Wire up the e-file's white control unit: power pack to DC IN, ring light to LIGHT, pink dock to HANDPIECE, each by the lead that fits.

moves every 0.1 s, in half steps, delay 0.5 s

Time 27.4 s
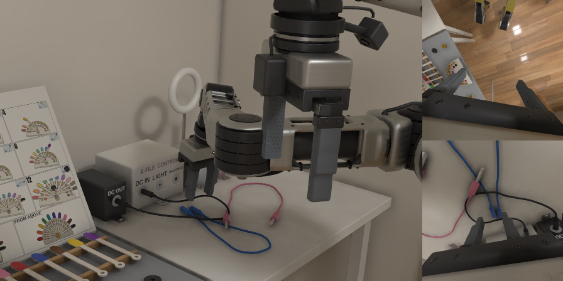C518 R502629554487598515424500435040e519573474 L527558401500600500529500404110e584516358

R515534488
R507528495
R502520499
R500512500
R496506499
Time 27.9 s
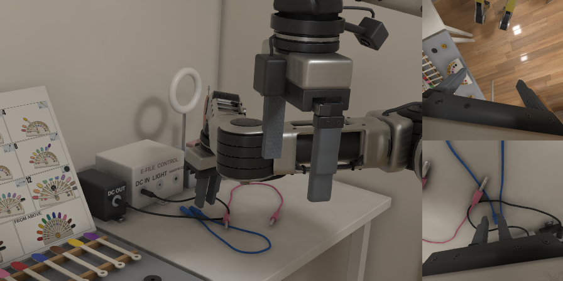C518 R506633551487598515425500434020e519574471 L527558401500600500529500404110e584516358

R487500500
R480500503
R481500511
R483500519
R486502522
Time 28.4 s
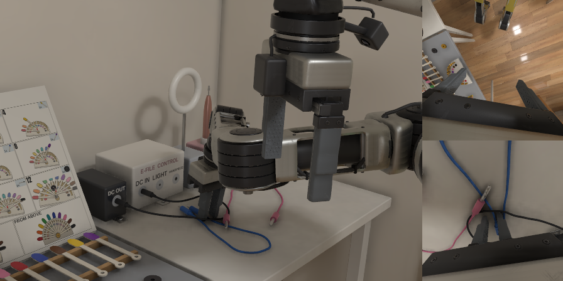C518 R507639550487598515425500434020e520578470 L527558401500600500529500404110e584516358

R488500519500500500500
R491500511
R496500506
hold
hold
